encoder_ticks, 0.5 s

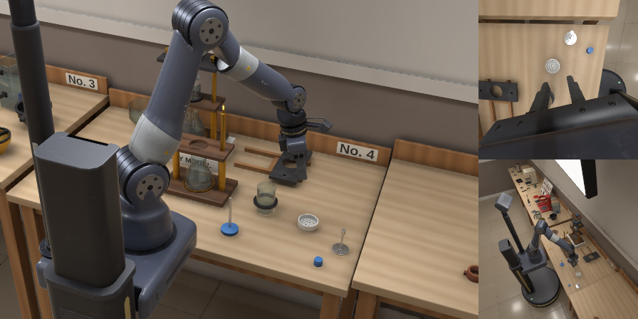R joints 38 30 98 -11 41 -139, 394 -300 951, 8 -23 -97, -95 -32 -1, 36. Torso joints 512. Base. Camera -970 -592 1878, 79 27 -55, 35 -94 4
2485,2387,3164,1921,2509,463,36,512,0,0,2048

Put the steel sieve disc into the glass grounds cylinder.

2613,2561,3049,1888,2444,478,36,512,0,0,2048
